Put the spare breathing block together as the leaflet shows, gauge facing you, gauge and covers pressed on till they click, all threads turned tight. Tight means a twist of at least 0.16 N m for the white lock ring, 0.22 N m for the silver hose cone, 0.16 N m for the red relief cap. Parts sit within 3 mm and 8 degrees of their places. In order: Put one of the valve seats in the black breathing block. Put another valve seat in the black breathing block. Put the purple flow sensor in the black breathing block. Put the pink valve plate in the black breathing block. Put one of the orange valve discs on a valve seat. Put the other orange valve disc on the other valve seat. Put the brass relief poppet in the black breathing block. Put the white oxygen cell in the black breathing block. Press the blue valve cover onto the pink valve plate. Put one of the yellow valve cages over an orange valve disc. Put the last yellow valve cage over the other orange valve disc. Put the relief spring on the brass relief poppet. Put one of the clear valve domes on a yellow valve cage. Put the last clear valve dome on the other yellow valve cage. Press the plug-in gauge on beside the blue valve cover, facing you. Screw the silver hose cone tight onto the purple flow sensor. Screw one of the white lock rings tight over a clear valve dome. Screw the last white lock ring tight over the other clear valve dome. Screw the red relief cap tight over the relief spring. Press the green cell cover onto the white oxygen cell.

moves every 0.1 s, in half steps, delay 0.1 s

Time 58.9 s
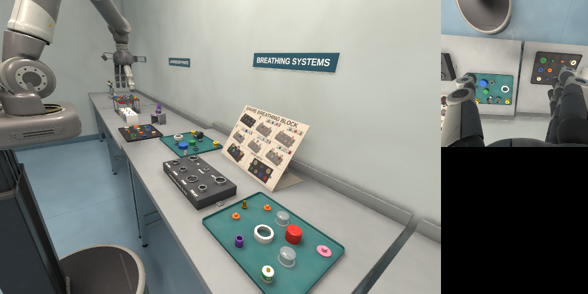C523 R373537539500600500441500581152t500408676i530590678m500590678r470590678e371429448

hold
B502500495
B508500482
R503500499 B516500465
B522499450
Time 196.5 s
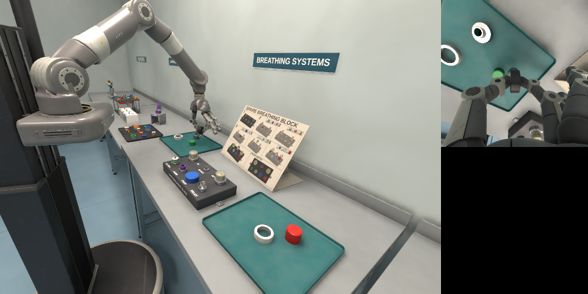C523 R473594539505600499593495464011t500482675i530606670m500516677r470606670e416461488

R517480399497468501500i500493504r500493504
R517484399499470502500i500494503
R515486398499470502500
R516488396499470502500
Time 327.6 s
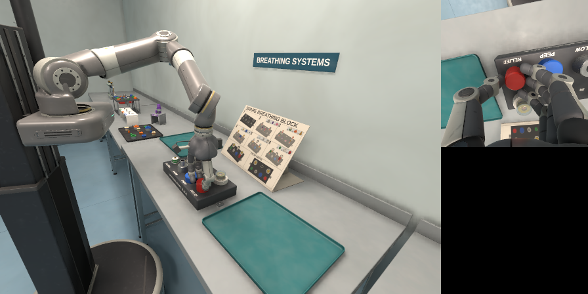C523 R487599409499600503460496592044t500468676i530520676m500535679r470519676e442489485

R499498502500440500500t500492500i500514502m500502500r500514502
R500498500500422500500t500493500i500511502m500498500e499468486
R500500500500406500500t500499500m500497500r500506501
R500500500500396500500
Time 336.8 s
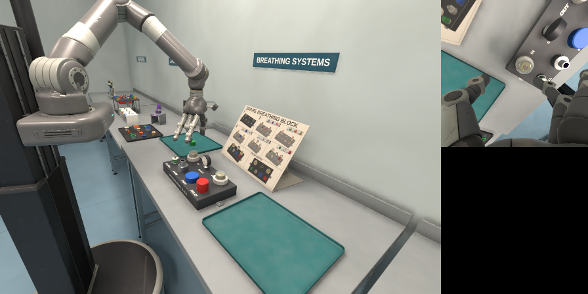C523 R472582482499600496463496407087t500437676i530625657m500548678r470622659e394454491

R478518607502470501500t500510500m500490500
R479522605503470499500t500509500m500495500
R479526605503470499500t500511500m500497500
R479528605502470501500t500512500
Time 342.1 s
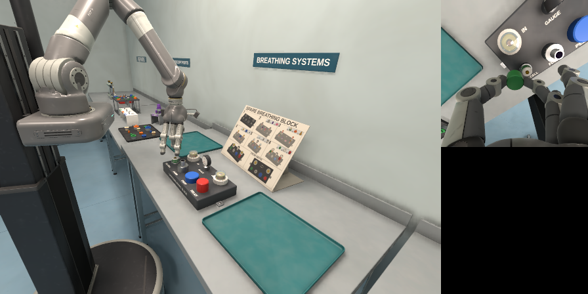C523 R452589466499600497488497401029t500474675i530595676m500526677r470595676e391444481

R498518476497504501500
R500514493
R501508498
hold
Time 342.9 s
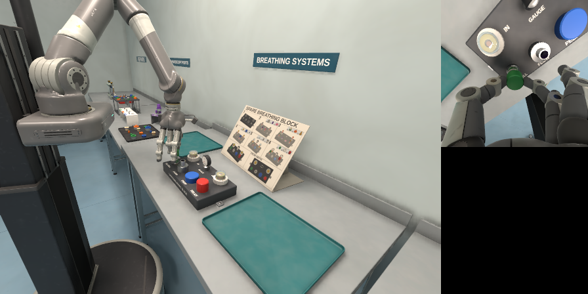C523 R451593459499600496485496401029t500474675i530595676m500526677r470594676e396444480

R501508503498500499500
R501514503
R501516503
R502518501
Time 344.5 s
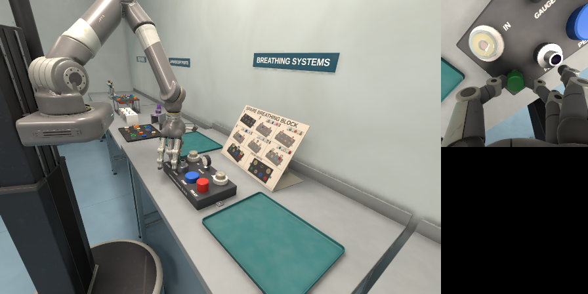C523 R452602460500600496485496401028t500475674i530595676m500526676r470594676e403450485

hold
R498512499
R498504499
R498500499
R498496499
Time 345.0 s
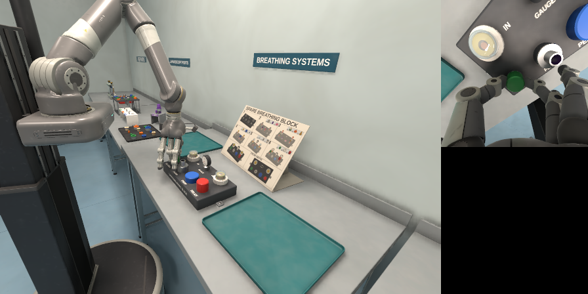C523 R452602460500600496485496401028t500474674i530595676m500526676r470594676e402450484

hold
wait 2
R500500500t500517494m500474491
R500504500t500501500m500499500
Rt500498500m500501500
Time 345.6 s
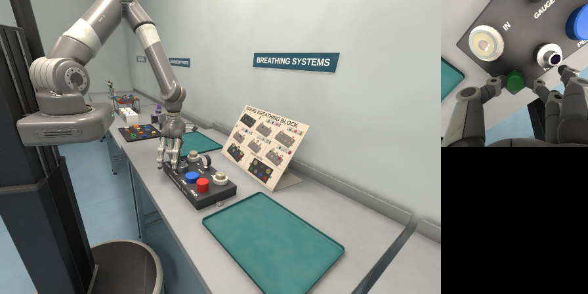C523 R452602460500600496485496401029t500474675i530595676m500526677r470594676e402450484

Rt500497500m500502500
Rt500497500m500502500
R500500500t500496500i500502499m500503500r500502499
R500482500
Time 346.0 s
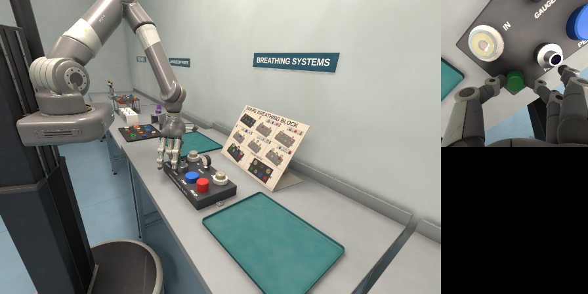C523 R452602460500600495485495401036t500470675i530595676m500529677r470594676e403450484

R500460500t500497500i500512494r500512494
R500432500t500497500i500519489r500516491
R500412500i500519488m500501501r500521488
R500402500t500498501i500516489
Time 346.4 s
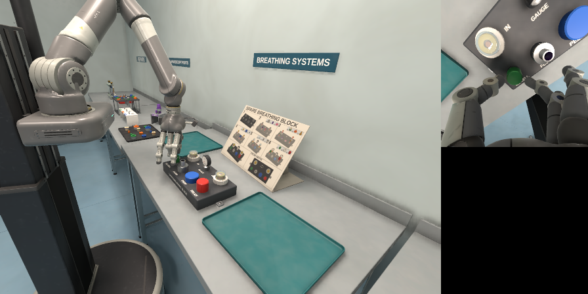C523 R452594460500600496485496401041t500467675i530606671m500532677r470604671e396445481

R500402500i500511491m500501501r500511492
R500410500i500507494r500507494e435468460
R500422500e447476467
R502446501r500504497e467484477
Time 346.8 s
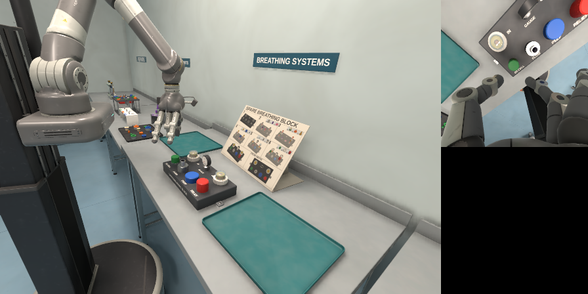C523 R451572460500600496485496401044t500465676i530622659m500533678r470621660e381435470

R503468499i500502499e483492486
R501486498e492498493
R500494500e498500499
Re501500503
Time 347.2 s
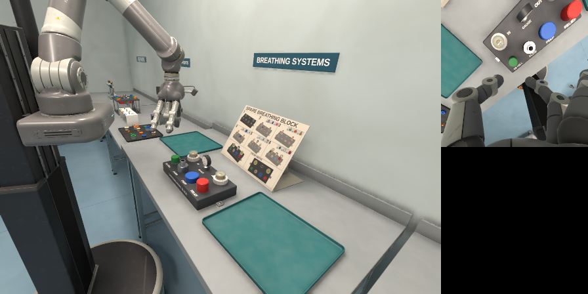C523 R451564460500600496485496401045t500465676i530625657m500533678r470625657e375432466

hold
hold
hold
hold
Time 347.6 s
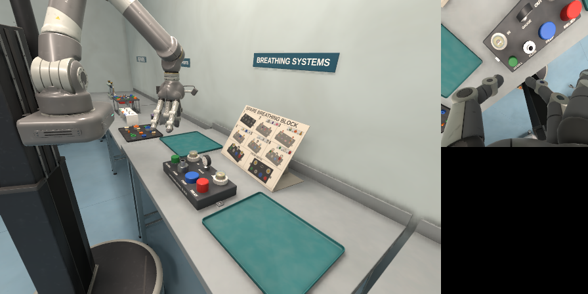C523 R451564460500600495485495401045t500465676i530625657m500533678r470625657e375432466

hold
hold
hold
hold
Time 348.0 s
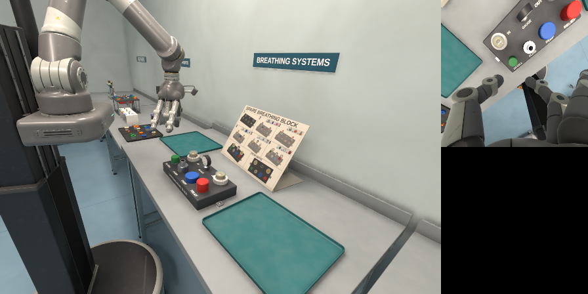C523 R451564460500600495485495401045t500465676i530625657m500533678r470625657e375432466

hold
hold
hold
hold
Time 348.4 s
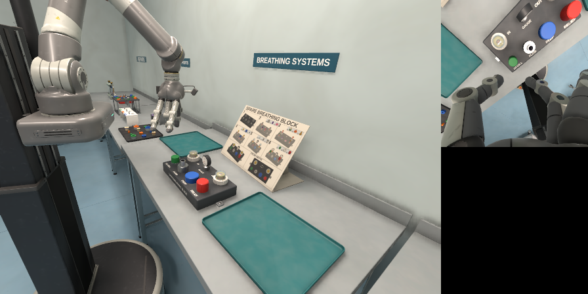C523 R451564460500600495485495401045t500465676i530625657m500533678r470625657e375432466

done
